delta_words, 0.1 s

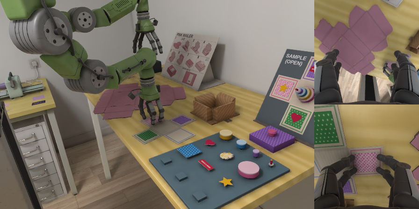R -69 460 939, 0 100 0, -55 0 84, 51, tips 18 -35 147, 18 32 147, -18 32 147, -18 -33 147. L -71 227 1214, 0 100 0, 73 0 -69, 126, tips 18 74 147, 18 -74 147, -18 -74 147, -18 74 147. Base. Camera 476, -4 39 92, 99 10 0

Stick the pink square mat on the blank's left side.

R down 1 open 1t500501500i500502500m500502501r500500500 L right 0 B500500500
